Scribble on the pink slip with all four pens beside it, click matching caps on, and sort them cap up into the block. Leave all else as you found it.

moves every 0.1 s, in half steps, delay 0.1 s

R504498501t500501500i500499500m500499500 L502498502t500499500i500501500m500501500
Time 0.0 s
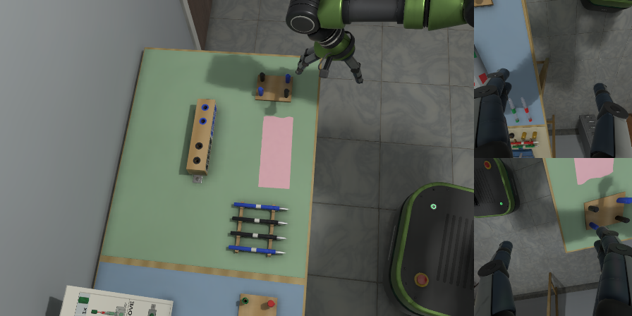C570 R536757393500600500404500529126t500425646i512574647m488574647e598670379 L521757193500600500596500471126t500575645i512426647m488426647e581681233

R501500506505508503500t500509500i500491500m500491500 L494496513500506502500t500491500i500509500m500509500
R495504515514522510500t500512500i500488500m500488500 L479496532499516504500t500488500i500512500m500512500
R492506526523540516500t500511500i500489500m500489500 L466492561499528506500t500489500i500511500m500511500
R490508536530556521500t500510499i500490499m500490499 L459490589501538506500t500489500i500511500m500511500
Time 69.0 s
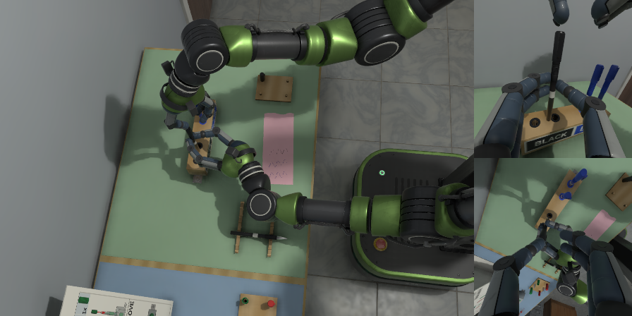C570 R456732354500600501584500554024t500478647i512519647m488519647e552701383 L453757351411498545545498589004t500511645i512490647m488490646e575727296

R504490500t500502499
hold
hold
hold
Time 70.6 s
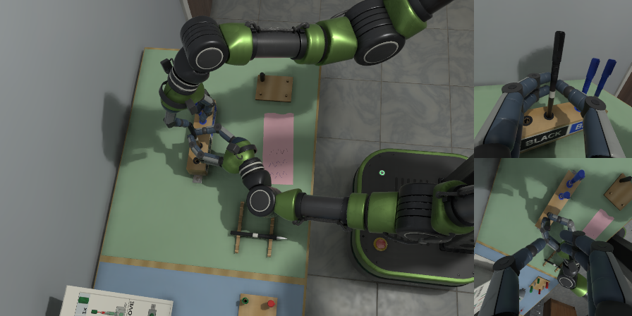C570 R456731354500600501584500554022t500480646i512519647m488519647e552700382 L453761355411498546546497589004t500511645i512490647m488490646e572726297

L502532500
L502524500
L502516500
hold
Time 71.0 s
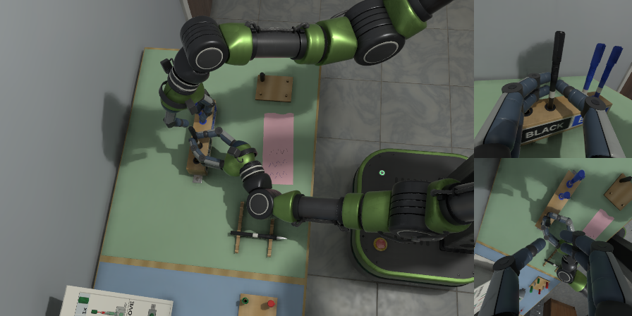C570 R456731354500600501584500554022t500480646i512519647m488519647e552700383 L453765354411498546546497589004t500511645i512490647m488490646e569724298

hold
hold
hold
R512498526t500499500i500501500m500502500 Lt500492497i500508497m500506498
R523500552 L506496500t500499500i500501500m500501500
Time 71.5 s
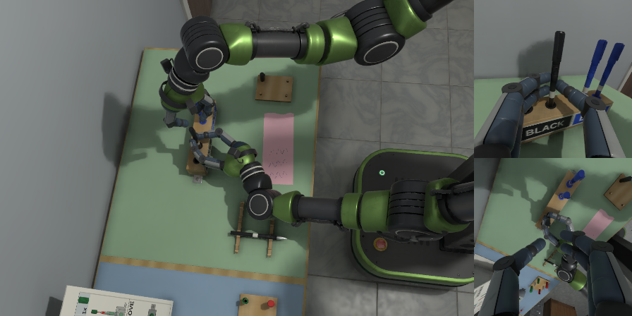C570 R456730355500600501584500554022t500480646i512519647m488519647e552701383 L453766354411498546546497589004t500511646i512490647m488490646e568724298

R537502584m500501500 L526494490t500501500i500499500m500499500
R545502604 L548490477498502502500t500502500i500497500m500497500
R553502619 L562488461482506514500t500503499i500496499m500496499
R557502627 L561486449464510530500t500505500i500494500m500495500
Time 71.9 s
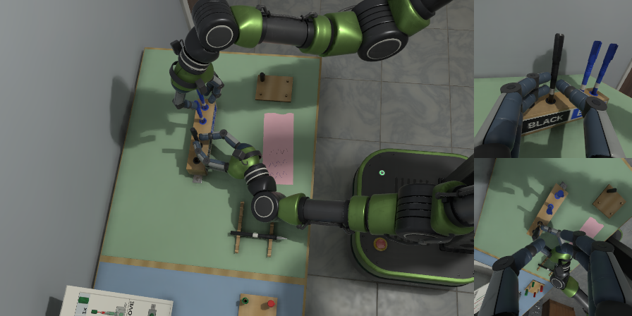C570 R463731370499600501584500554024t500479646i512520647m488520647e558708390 L459765351412498547547500588009t500514646i512487647m488487646e576727295

R559508629 L551486443446516545500i500495500
R561518627 L541488442437520551500t500503500i500497500
R565544613 L535488442431524555500
R569568595500500498500 L533488442427524555500
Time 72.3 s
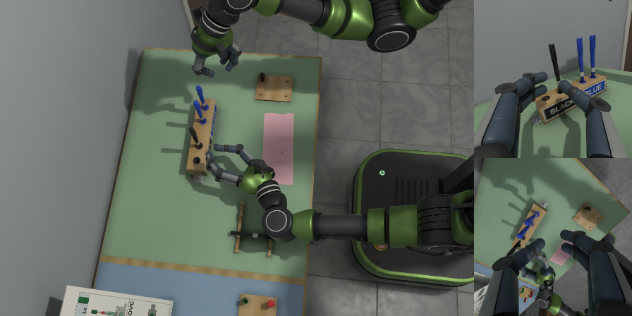C570 R473734391499600501584500554024t500479646i512520647m488520647e566715399 L466763342419491557550541576018t500518646i512483647m488484647e584730291

R571594569 L531488442425526553500
R571608549 L531488442423526551500
R570616535 L531490442421528547500
R566616529 L531490442418528543500
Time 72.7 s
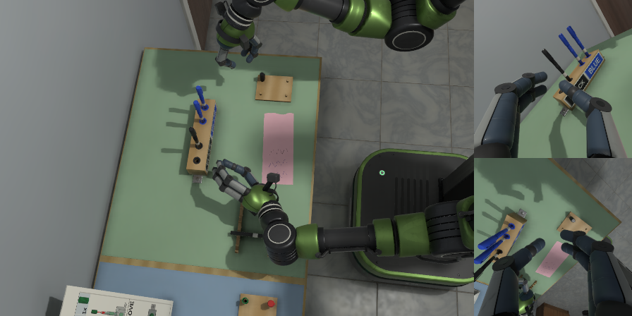C570 R484751400500600500584500554024t500479646i512520647m488520647e580723403 L472761333431497572540581542018t500518646i512483647m488483647e588731289

R558606525 L531492442416530539500
R550590521 L531496442416530535500
R540568518 L531498444414532529500
R530550514 L531500442414532525500
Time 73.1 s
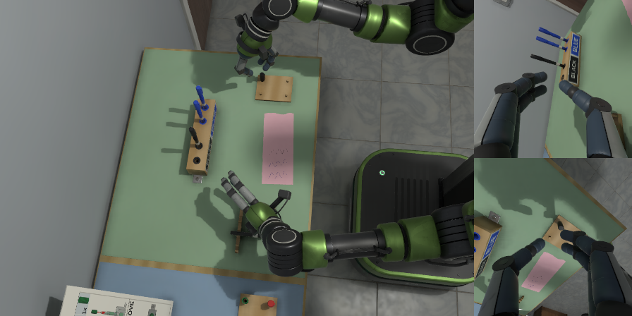C570 R493766404500600500584500554024t500479646i512520647m488520647e591728403 L477761324442519579523597493018t500518646i512483647m488483647e591731288

R518528508 L533502442412534519500
L533506444412534513500
L533508444410534505500
R502500500 L533512446410534499500
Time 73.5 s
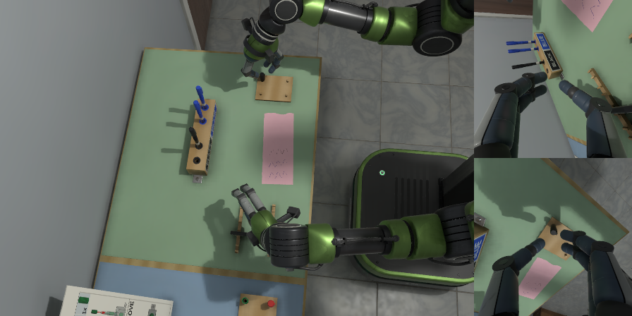C570 R495770405500600500584500554024t500479646i512520647m488520647e594729403 L482763314454553571508583444018t500518646i512483647m488483647e592732289

L533514448410534491500
L533518450412534483500
L531524452414532475500
L526528458416530467500
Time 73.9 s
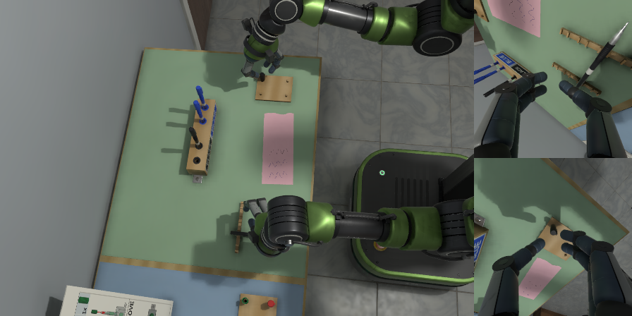C570 R495770405500600501584500554024t500479646i512520647m488520647e594729403 L488767304471585544498545411018t500518646i512483647m488483647e589731291

L520532468424528463500
L514532478434524461500
L510528488450518467500
L508522492464512474500
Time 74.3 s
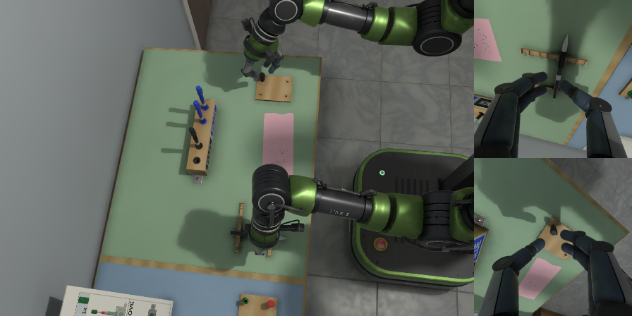C570 R494770405500600501584500554024t500479646i512520647m488520647e594729403 L491773298494599509490509401018t500518646i512483647m488483647e581729295

L506512496478506484500
hold
hold
hold
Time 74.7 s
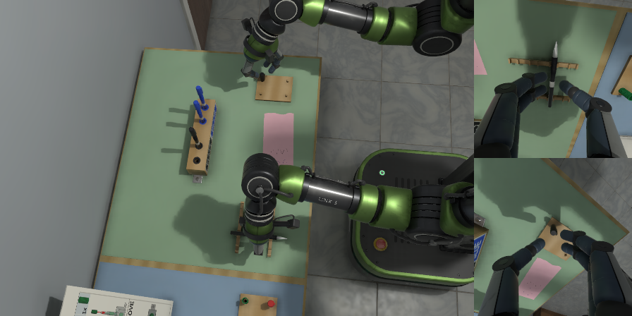C570 R495770405500600500584500554024t500479646i512520647m488520647e594729403 L492775297501600500488500401018t500518646i512483647m488483647e578728296

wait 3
L500500500
R500500498
L500500498
L502500498
hold
hold
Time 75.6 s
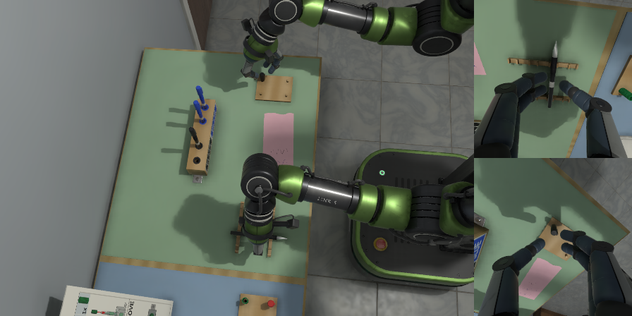C570 R494770405500600500584500554024t500479646i512520647m488520647e594729403 L491775297501600500488500401018t500518646i512483647m488483647e577728296

hold
L502512500502502502500
L500526500
L502534500
L502532500
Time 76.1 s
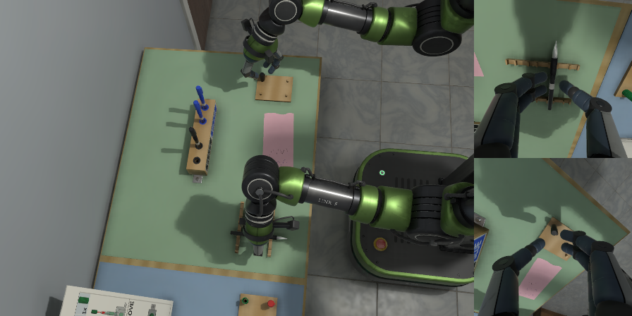C570 R494770405500600500584500554024t500479646i512520647m488520647e594729403 L491777297500600501487501401018t500518646i512483647m488483647e578728296

L502528500
L502520500
L502512500
hold
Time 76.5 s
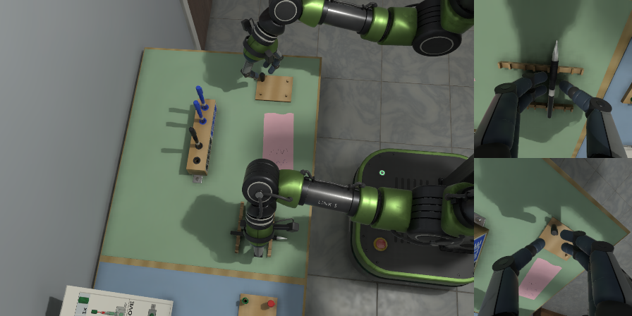C570 R494770405500600500584500554024t500479646i512520647m488520647e594729403 L491782297500600501487501401018t500518646i512483647m488483647e578728296

hold
Lt500496500i500505500m500504500
Lt500495500i500506500m500505500
Lt500495500i500506500m500505500
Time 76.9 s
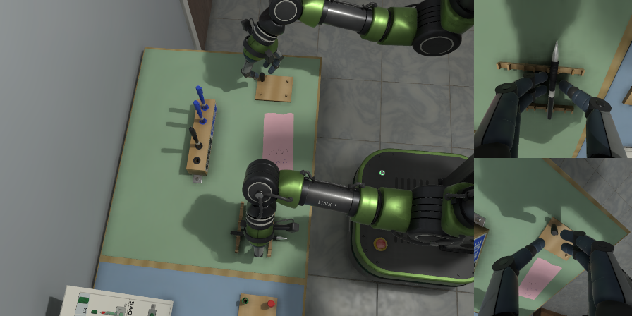C570 R494770405500600500584500554024t500479646i512520647m488520647e594729403 L491782297500600501487501401015t500516646i512485647m488485647e578728296

Lt500495500i500506500m500505500
Lt500495500i500503500m500505500
Lt500499500i500503499m500501500
Lt500494497i500507497m500505498
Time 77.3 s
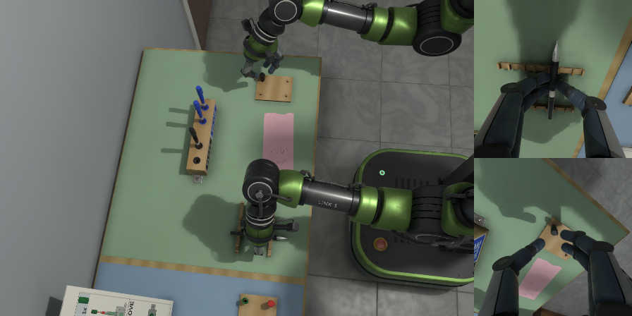C570 R494770405500600500584500554024t500479646i512520647m488520647e594729403 L491782298500600501487501401007t500512646i512488648m488489647e578728296

Lt500488493i500511494m500510495
Lt500484492i500514494m500513494
hold
Lt500490496i500510496m500508496
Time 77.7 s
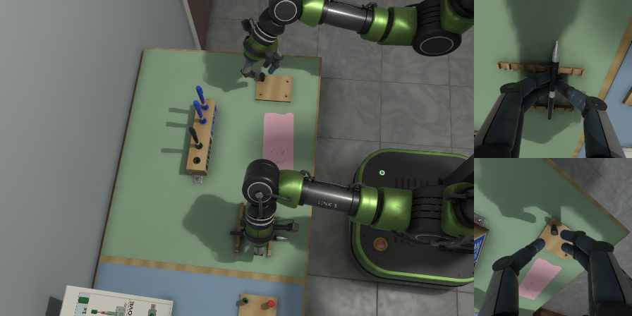C570 R494770405500600500584500554024t500479646i512520647m488520647e594729403 L491783297500600501487501401004t500511645i512489647m488490647e578728296

hold
hold
L502482500500502508500
L504466504502502516500
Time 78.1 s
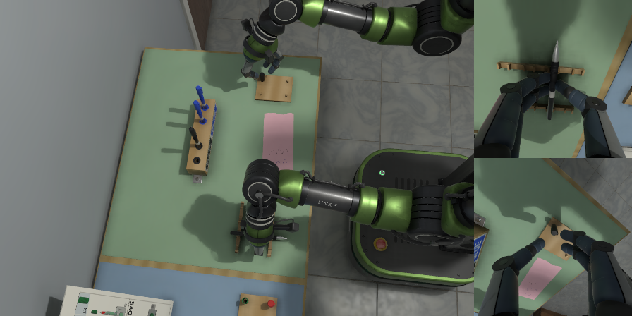C570 R494770405500600500584500554024t500479646i512520647m488520647e594729403 L491782297499600501487500401005t500511645i512489647m488489646e579728296

L508456526502500524500
L513456556504500532500
L517464592504500536500
R502498500 L521472618504500540500
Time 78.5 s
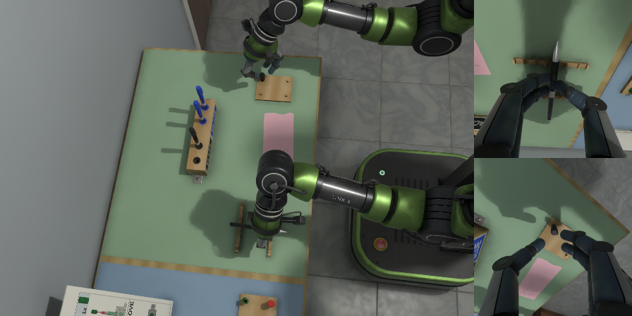C570 R494770405500600501584500554024t500479646i512520647m488520647e594729403 L492776303486599502486500401005t500511645i512489647m488489646e584730296

L523476634504500542500m500509497
L526478642506500542500t500489495i500511495m500510496
L526482644506500544500t500487494i500512495m500511495
L526486646507500546500t500486494i500513495m500513495
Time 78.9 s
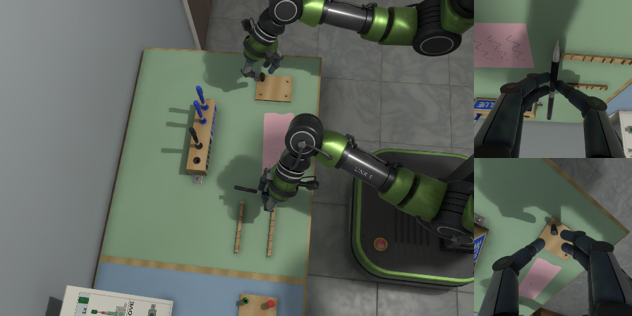C570 R494770405500600500584500554024t500479646i512520647m488520647e594729403 L496772328460592505487499401005t500511645i512489647m488489646e594731298

L526496644507500548500
L524506638509500548500
L521512624508500544500
L519512606506502538500t500487495i500512495m500511495
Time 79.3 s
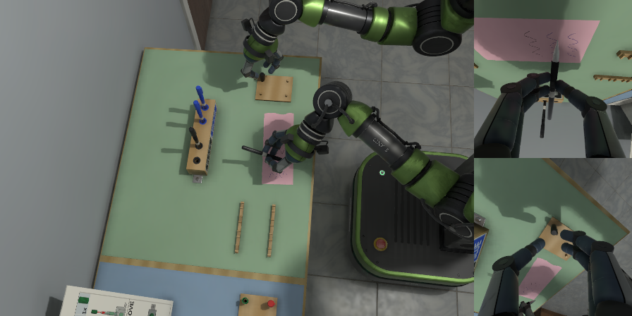C570 R494770405500600501584500554024t500479646i512520647m488520647e594729403 L499772350437577507488499401004t500511645i512489647m488490646e596731302

L515510582504502530500t500489496i500511496m500510496
L511506558504502522500t500490496i500510496m500509496
L508504534
L504502516502500506500
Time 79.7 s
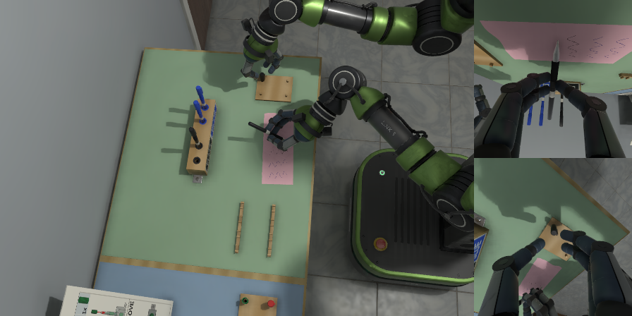C570 R494770405500600500584500554024t500479646i512520647m488520647e594729403 L500773361427568509487499401005t500511645i512489647m488490646e596731305

hold
hold
L502498498
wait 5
L502498498
hold
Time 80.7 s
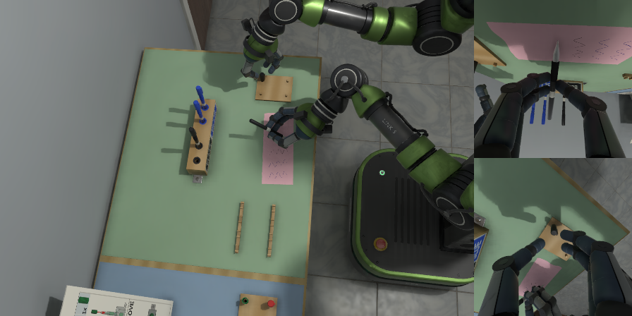C570 R494770405500600500584500554024t500479646i512520647m488520647e594729403 L501773362426567509487500401005t500511645i512489647m488490646e596731306

hold
R504512500 L500504498
R504524500 L500510500
R504534500 L498512500
R502532500 L496512500
R502528500 L494506506
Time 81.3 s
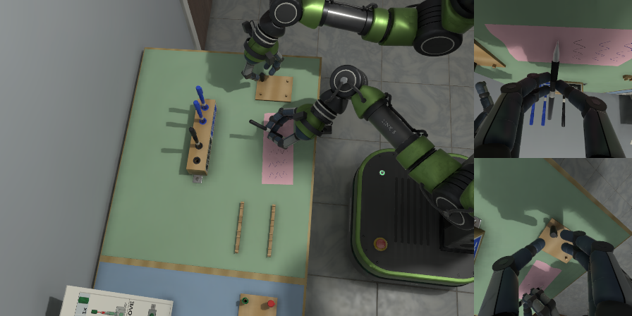C570 R495774405500600500584500554024t500479646i512520647m488520647e594729403 L500775363426567509487500401005t500511645i512489647m488490646e595731306

R502522500t500505500i500496500m500495500 L492502512
Rt500506500i500495500 L492500516
Rt500506500i500495500m500495500 L492500514
Rt500506500i500495500m500494500 L492500500
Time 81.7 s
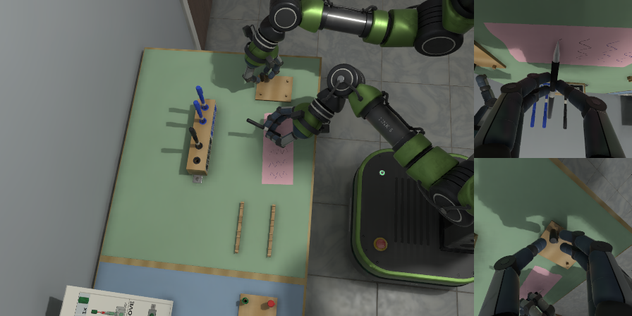C570 R495778405500600500584500554016t500483646i512516647m488516647e595729403 L499775364426567509487500401005t500511645i512489647m488489646e594730308

Rt500506500i500495500m500495500 L490498482
Rt500506500i500495500m500494500 L490500468
Ri500498500m500494500 L488498464
Rt500500499i500500499m500494499 L490498484
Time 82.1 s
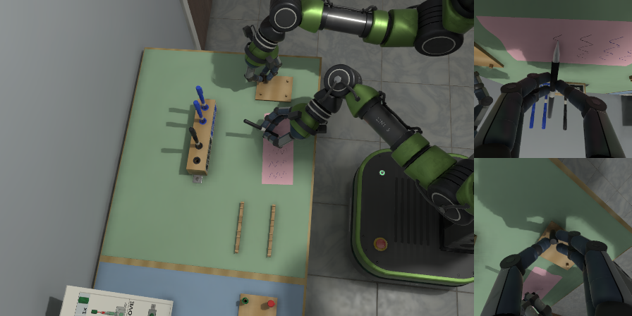C570 R495778405500600500584500554006t500489646i512513647m488510647e595729403 L497775362426567509487500401005t500511645i512489647m488489646e594730307

Rt500503499i500497499m500499500 L490500508
Rt500506498i500494498m500498499 L492500528
R502500500498500500500t500509497i500492498m500497498 L492500534
Rt500510496i500490497m500495498 L490498514
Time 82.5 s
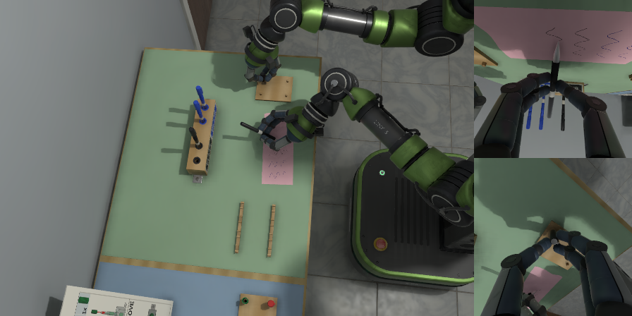C570 R495778405500600500584500554002t500491646i512513647m488507646e595729403 L495775363426567509487500401005t500511645i512489647m488489646e592729309

Ri500489496m500496498 L490498490
Rt500507497 L488498470
Ri500488495 L490498466
L490498484
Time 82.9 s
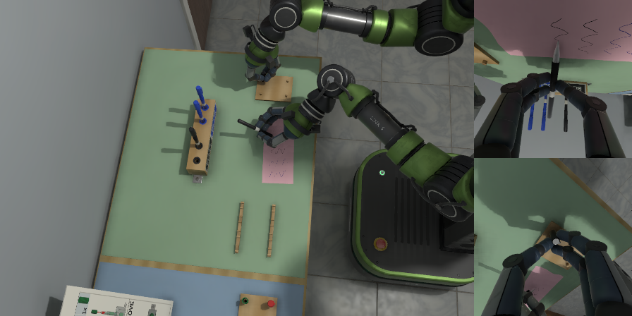C570 R495778405500600500584500554000t500493645i512514648m488503645e595729403 L493775363426567509487500401005t500511645i512489647m488489646e591729309

L492500508
L490500528
L490498532
L490498514
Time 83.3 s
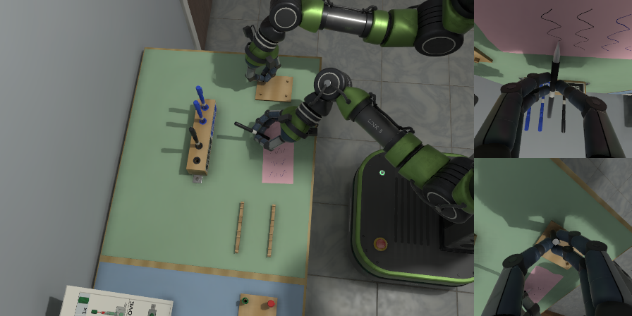C570 R495778405500600500584500554000t500492645i512514647m488503644e595729403 L491775364426567509487500401005t500511645i512489647m488489646e590729311

L490498490
L490498470
L490494464502500500500
L486478472
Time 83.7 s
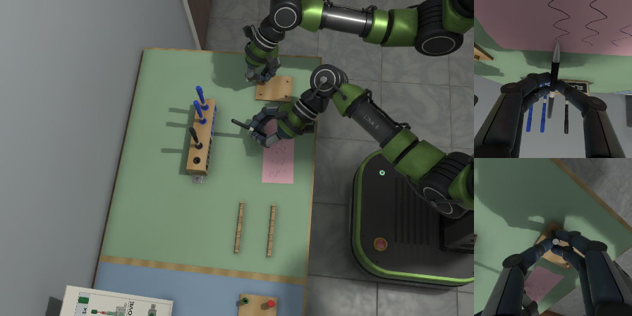C570 R495778405500600500584500554000t500492645i512514647m488503644e595729403 L489775363426567509487500401005t500511645i512489647m488489646e590729310

R502496498 L480456484506498500500
R502486500 L474448490524490494500
R500474500 L472452488544482488500
R500456498 L472462482562474481500
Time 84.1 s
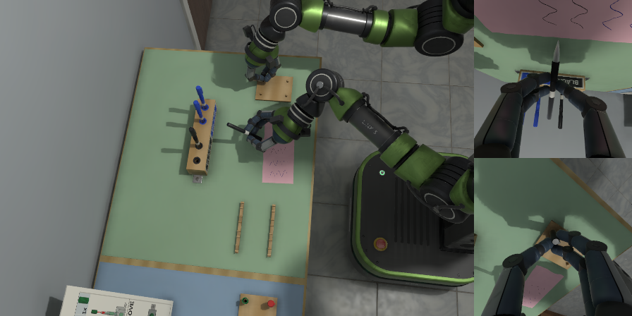C570 R495777405500600500584500554000t500492645i512514647m488503644e595729403 L486769360427568512490507401005t500511645i512489647m488489646e588729309

R498440492 L472468478572472479500
R486428478502500500500 L470472476578470477500
R474424462 L472474476580470477500
R459424444502500498500 L472474476580468477500
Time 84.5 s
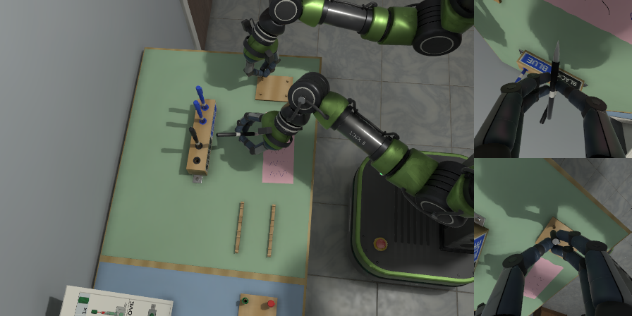C570 R493768404500600500584500554000t500492645i512514647m488503644e592728403 L481765357433568528509546411005t500511645i512489647m488489646e586729305

R449426433504500498500 L472474476580468477500
R443428425 L472474478580470475500m500510496
R443430423504500498500 L472474478580470475500t500490496i500509496m500509496
R443430423502500498500 L472474478580470477500i500510496m500510496
